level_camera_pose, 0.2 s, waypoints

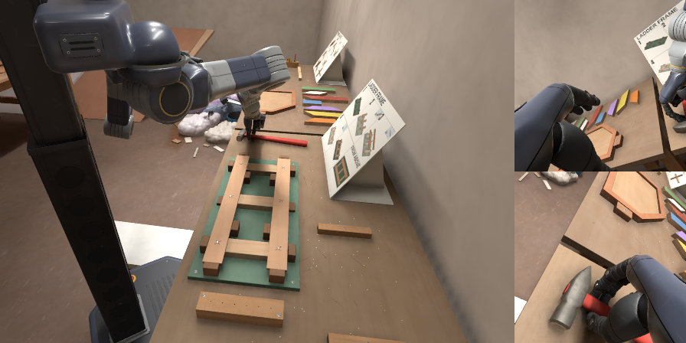R -13 558 1129, -3 100 -2, 24 2 97, 14, tips 16 32 124, 24 61 125, 7 61 125, -10 43 56, -22 42 51. L -242 360 1230, 59 80 8, -79 60 -11, 96, tips 15 12 123, 21 -105 125, 4 -107 125, -13 -107 121, -28 -104 102. Base. Camera 573, 2 55 84, 100 -3 0
R497640532497600498524502597014t500500500i500500500m500500500r500500500l500500500 L439590557559580508421560489096t500500500i500500500m500500500r500500500l500500500 B500500500

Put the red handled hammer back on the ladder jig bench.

R497639532497600498524502597000t501513496i499495498m499496498
